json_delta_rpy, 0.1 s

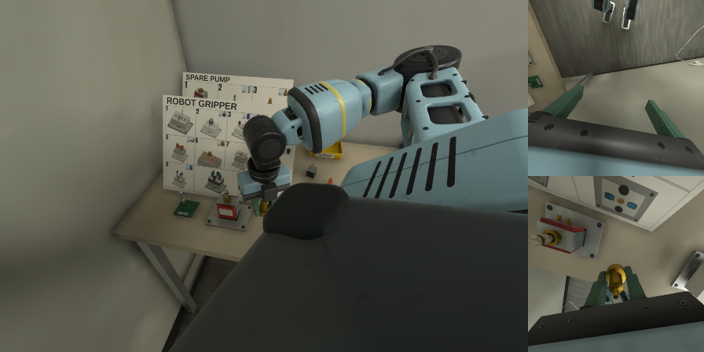R 343 -363 94, 0 0 -100, -59 -81 0, 31. L 424 85 295, 0 0 -100, 0 100 0, 110. Base. Head -56 42. Camera 146 -69 529, 41 -61 -67, -83 -56 0

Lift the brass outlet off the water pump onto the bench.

{"right": {"position": {"x": -0.1, "y": 0.1, "z": -14.6}, "rotation": {"roll": 0.0, "pitch": 0.1, "yaw": -3.2}, "grip": 0.24}}
